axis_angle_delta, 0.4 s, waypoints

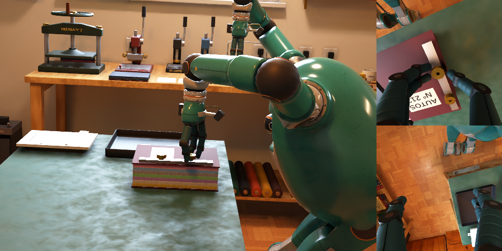R 308 -226 280, 0 0 -100, 0 100 0, 126, tips 0 -75 146, 12 74 147, -12 74 147. L 346 336 100, 1 1 -100, 19 98 1, 30, tips 0 24 145, 12 -23 147, -12 -23 146. Base. Camera 69 1699 538, 20 -95 -25, -97 -22 5

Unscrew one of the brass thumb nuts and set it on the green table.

right position: 0.0 0.0 0.0
left position: 0.1 -0.1 0.0; rotation: 0.01 0.01 -1.00 50.8; gripper: 3.1; thumb: 0.0 0.1 0.0; index: 0.0 0.0 0.0; middle: 0.0 0.1 0.0
